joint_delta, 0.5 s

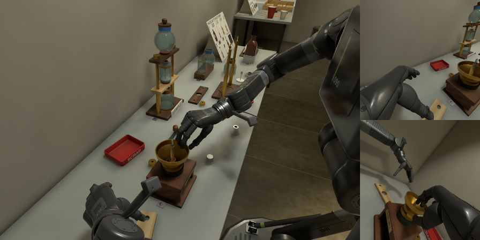R joints 36 40 -71 117 -8 -31 57, 420 14 167, 42 41 -81, 57 57 59, 28, tips 15 25 125, 23 68 126, 6 68 126, -10 40 66, -22 39 60. L joints 25 39 -13 83 84 -62 -14, 518 253 162, -5 -56 -83, -92 34 -17, 96, tips 15 12 123, 21 -106 124, 4 -106 125, -13 -107 122, -28 -104 102. Torso joints 329. Base. Camera 311 547 650, 20 -79 -58, -96 -26 2

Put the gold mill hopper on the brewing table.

R492496502489487511508489t500506500i500493500m500494500r500500499l500500500 L500500500501500500501500 B500500500
